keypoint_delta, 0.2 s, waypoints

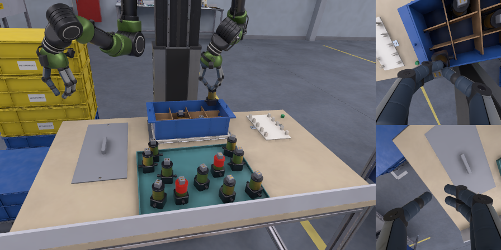R -408 339 737, 0 100 0, 96 0 -26, 21, tips 0 -20 146, 12 18 146, -12 18 146. L 126 382 963, 14 99 -2, -97 15 18, 4, tips 0 14 143, 12 0 144, -12 -13 146. Base. Camera 561, 3 52 86, 100 -5 0

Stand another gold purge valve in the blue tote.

R500500500496500501504500499t500499499i500500501m500500501 L501540501503500498495501500t500488495i500504499m500517492 B500500500
